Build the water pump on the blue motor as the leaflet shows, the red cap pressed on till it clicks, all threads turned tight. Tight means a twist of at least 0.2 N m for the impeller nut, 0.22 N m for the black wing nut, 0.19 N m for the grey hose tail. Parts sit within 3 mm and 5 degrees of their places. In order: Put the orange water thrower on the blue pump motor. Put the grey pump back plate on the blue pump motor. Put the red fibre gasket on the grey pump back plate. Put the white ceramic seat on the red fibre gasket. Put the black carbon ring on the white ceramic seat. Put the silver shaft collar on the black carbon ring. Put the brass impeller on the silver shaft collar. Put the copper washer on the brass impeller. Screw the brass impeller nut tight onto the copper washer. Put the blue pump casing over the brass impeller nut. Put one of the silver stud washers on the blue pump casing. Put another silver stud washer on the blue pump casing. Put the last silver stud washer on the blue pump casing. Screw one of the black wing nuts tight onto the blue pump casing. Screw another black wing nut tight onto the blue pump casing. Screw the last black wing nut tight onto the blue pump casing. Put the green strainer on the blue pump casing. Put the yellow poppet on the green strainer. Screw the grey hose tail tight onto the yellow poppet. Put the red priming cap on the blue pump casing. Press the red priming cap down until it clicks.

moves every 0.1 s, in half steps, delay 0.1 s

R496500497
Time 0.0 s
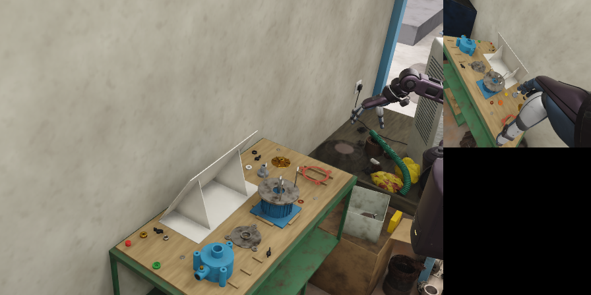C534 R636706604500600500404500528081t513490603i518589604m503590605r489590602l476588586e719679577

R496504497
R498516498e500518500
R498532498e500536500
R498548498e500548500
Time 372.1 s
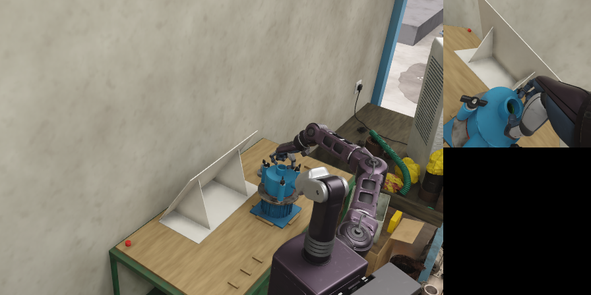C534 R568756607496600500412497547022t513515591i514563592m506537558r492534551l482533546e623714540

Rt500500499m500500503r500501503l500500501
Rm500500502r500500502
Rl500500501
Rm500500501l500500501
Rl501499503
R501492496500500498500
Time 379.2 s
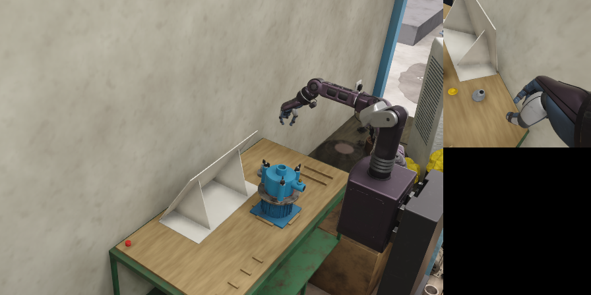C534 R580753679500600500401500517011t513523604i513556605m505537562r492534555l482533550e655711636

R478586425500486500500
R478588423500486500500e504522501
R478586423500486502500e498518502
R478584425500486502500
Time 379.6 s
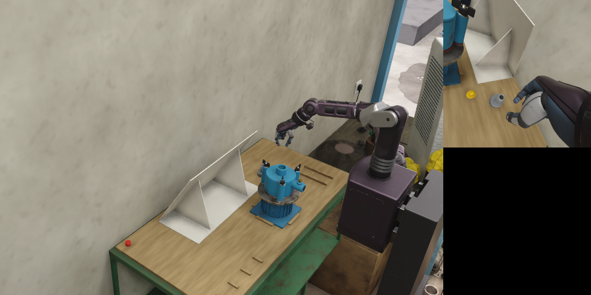C534 R576771665501600501400500507011t513523604i513556605m505537562r492534555l482533550e658716636

R479584427498488500500
R478572435498490500500
R474560444500490500500
R471542460
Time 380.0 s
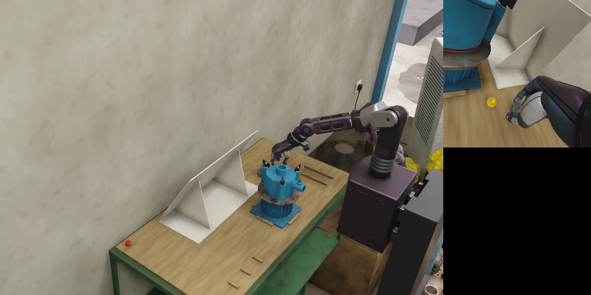C534 R572787651500600500400500499011t513523604i513556605m505537562r492534555l482533550e655720636

R470522476500496500500
R480508488
hold
hold
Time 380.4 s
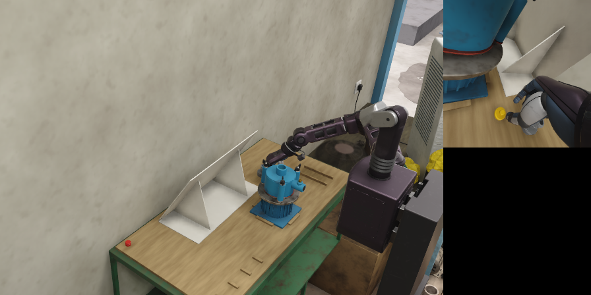C534 R566793645500600500400500495011t513523604i513556605m505537562r492534555l482533550e649723637

hold
hold
R500522498
R502544500e490514500
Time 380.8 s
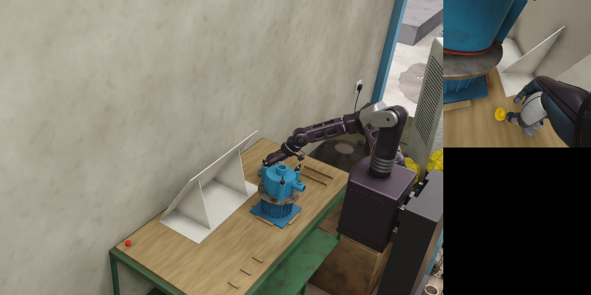C534 R566793645500600500400500495011t513523604i513556605m505537562r492534555l482533550e649723637

R502550500
R500538500
R500522498
R500510498t500505500i500497500
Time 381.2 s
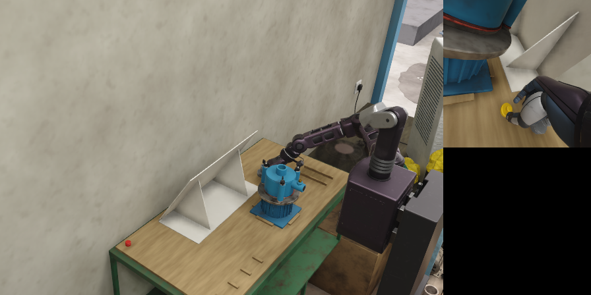C534 R567802645500600499400500495011t513523604i513556605m505537562r492534555l482533550e646726637

R501504496
Ri500497500
Rt500504500i500496500
R498500498t500504500
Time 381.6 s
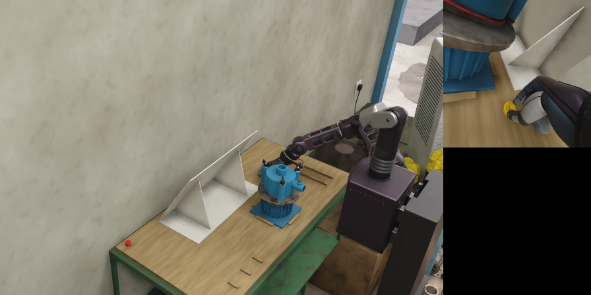C534 R567804645500600500400500495005t513527604i513553605m505537562r492534555l482533550e646727637

Rt500504500i500496500
Rt500501500i500499500
Rt501505498i501495498m500500499l500500499
Rt501509497i502491497m500500497r500500497l500500498
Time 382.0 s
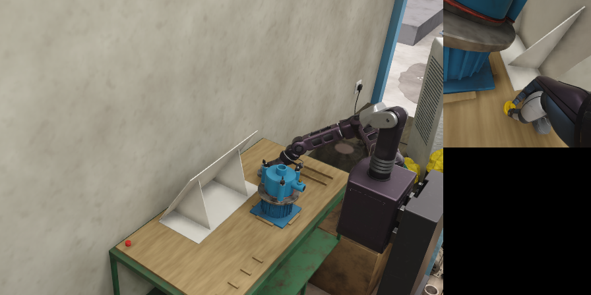C534 R566804645500600500400500495002t513529605i513551606m505537562r492534555l482533550e646727637

Rt501510496i502490496
Ri501490497m500500497l501500498
Rt501508498i501492498m500500497r500500498l501501498
R501486496t500504499i500496499r500500498
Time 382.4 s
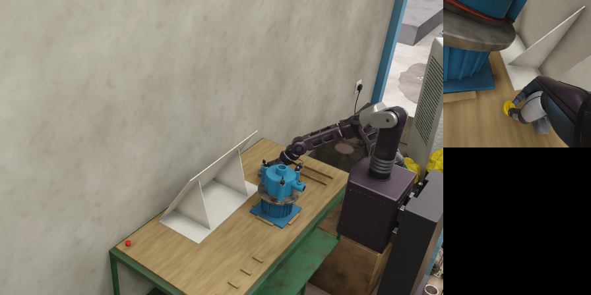C534 R566804645500600500400500495000t513530604i514549605m505537559r492534553l482533548e646727637

R501464494m500500497r500500498l500500498
R501436486r500501498l500500498
R501410474m500500499
R501396464e529452497
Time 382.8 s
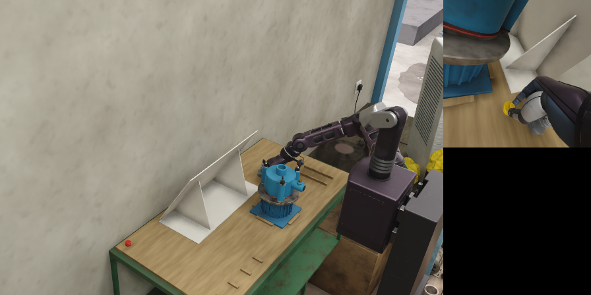C534 R567798645500600500400500495001t513530604i513550605m505537556r492534550l482534546e648724637

R500392457t501506498i501495498e531454496
R500392455t501507498i501493498l500501500e525454495
R500394455500500500500t500508498i501492498m500501499r500501499l500501499
R499392453t500509497i501491497m500501498
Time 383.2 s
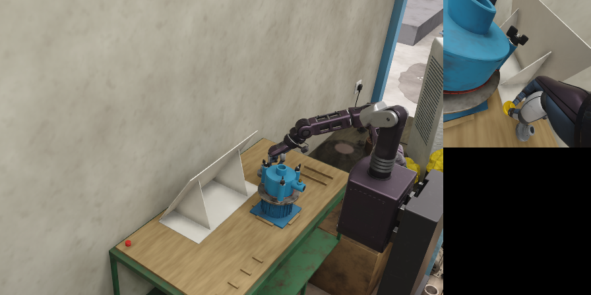C534 R567777637500600500400500495000t513530604i513550605m505537556r492535550l482534545e654715636

R500396447t501510496i502490496r500501498l500501498
R502406437t501511496m500500498
R500418423
R499440416t501510497
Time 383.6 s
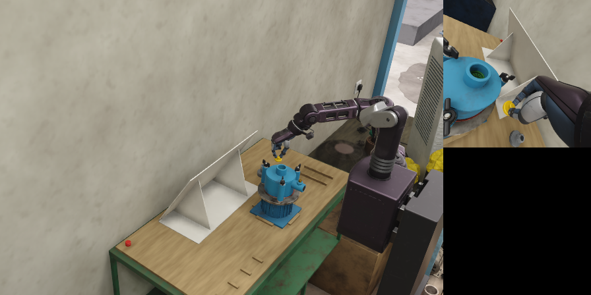C534 R567756627499600500400499496000t513531604i514549605m506538554r492536548l482535543e656708635

R499460416e487470495
R500478427e486476497
R501490443e486482497
R499496463
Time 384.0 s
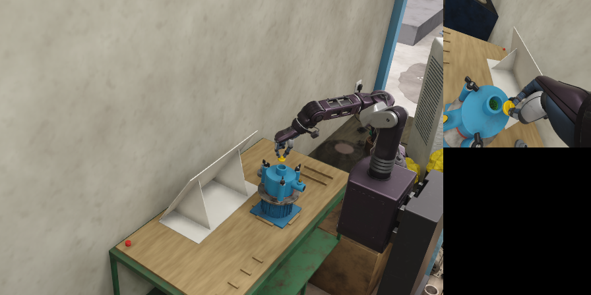C534 R567747611500600500400500496000t513531604i514549605m506538553r492536547l482535543e654702634

R499498482t501507498i500494498
Rt501503499i500497499m500500501l500499501
Rm500500502r499500501
Rr500500502l501499502
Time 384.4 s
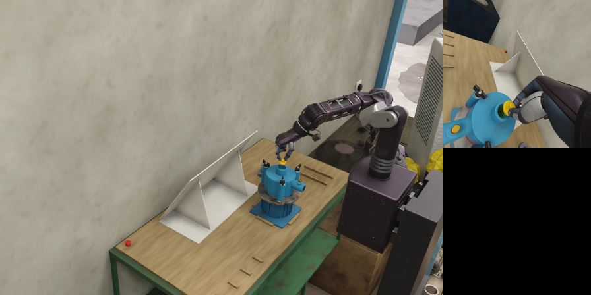C534 R567746607500600500400500495001t513530604i513550605m506538553r492536547l482535543e652701634

R498502498m500499502
R500510498500500502500
R502520498
R502528498500500502500
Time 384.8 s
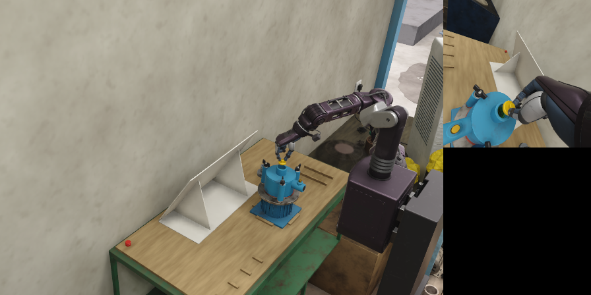C534 R567747607499600500400499495001t513530604i513550605m506537555r492536549l482534545e653701634

R500530498t500503499i500497499
R500522498t500501500i500499500
R500514498t500499500i500501500
Rt500497500i500503500
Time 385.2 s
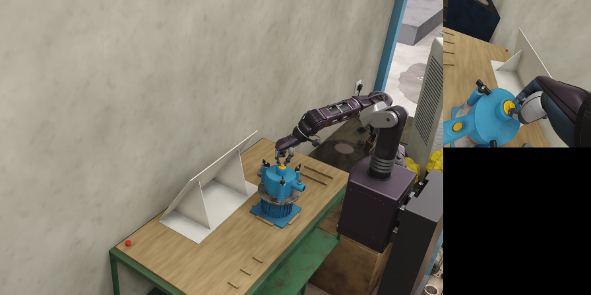C534 R568752607499600500400498495001t513530604i513550605m506537555r492536549l482534545e653704635

Rt500496500m500500501r500500501l500500501
Rt500496500m500500502r500499502
Rt500496500m500500503r500499503l500499502
Ri500501500m499500504r500499503l500499503
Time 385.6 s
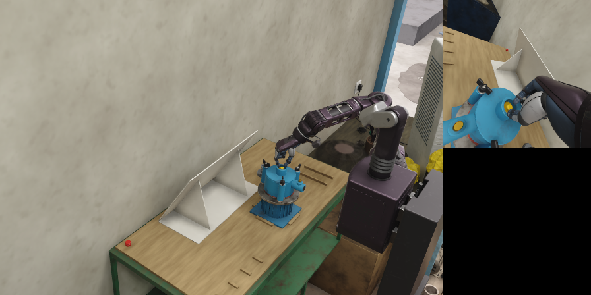C534 R568753607498600500400498495005t513527604i513553605m506537556r492535550l482534546e653704635

R498500498m499500504r500499503
Rt500499501l500500502
Ri499500500
Ri499500500m500500501r499500501
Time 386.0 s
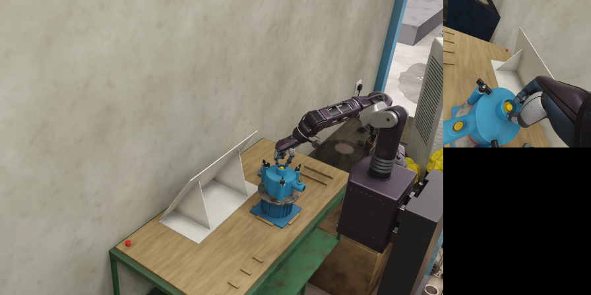C534 R568753607498600500400498495008t513524605i513554605m505536561r492534554l482533549e653704635

Rl501500501
hold
hold
hold
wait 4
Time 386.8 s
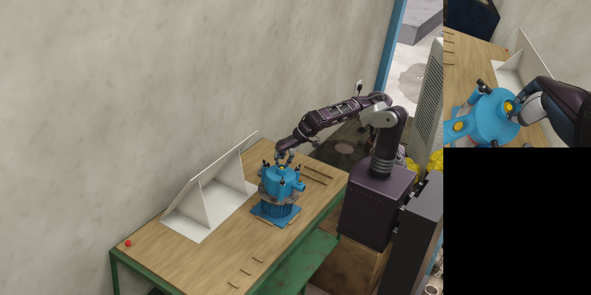C534 R568753607498600500400498495008t513524605i513554605m505536562r491534555l482533550e653704635

hold
hold
hold
hold
hold
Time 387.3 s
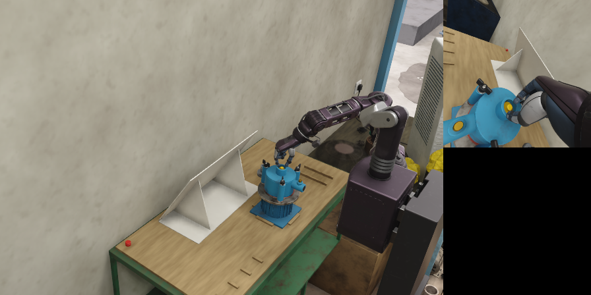C534 R568753607498600500400498495008t513524605i513554605m505536562r491534555l482533550e653704635

hold
hold
hold
hold
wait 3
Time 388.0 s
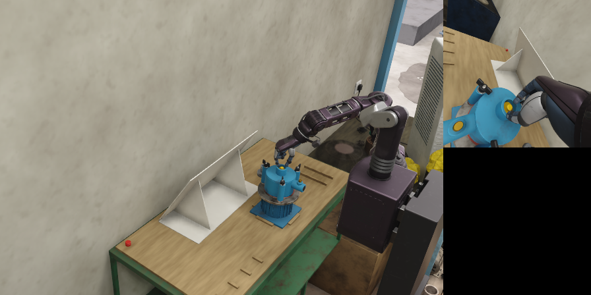C534 R568753607499600500400498495008t513524605i513554605m505536562r491534555l482533550e653704635

hold
hold
hold
hold
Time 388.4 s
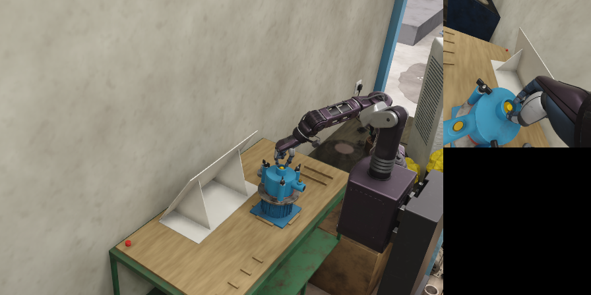C534 R568753607499600500400499495008t513524605i513554605m505536562r491534555l482533550e653704635

hold
hold
hold
hold
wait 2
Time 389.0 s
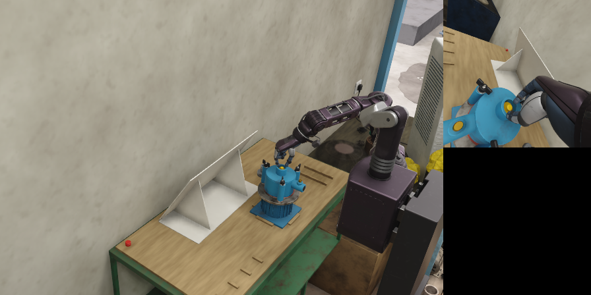C534 R568753607498600500400498495008t513524605i513554605m505536562r491534555l482533550e653704635

hold
hold
hold
hold
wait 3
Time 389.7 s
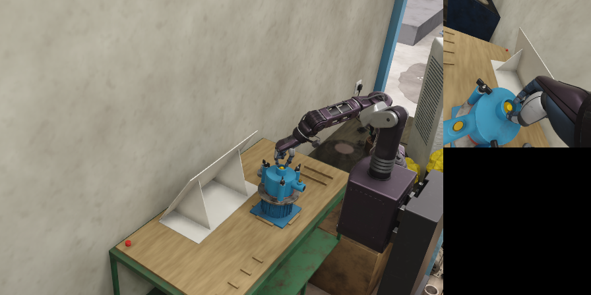C534 R568753607498600500400498495008t513524605i513554605m505536562r491534555l482533550e653704635

hold
hold
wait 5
R498498498
R498488498500500498500
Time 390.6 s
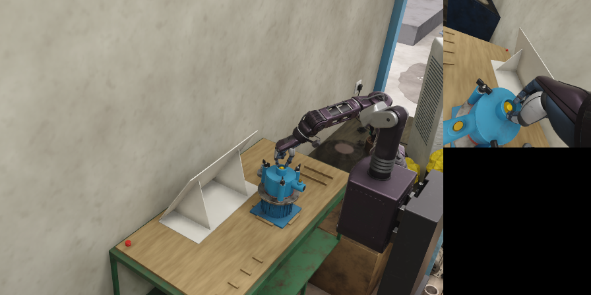C534 R568753607499600500400498495008t513524605i513554605m505536562r491534555l482533550e653704635

R498476498
R498468498500500498500
R501470496
R501480496
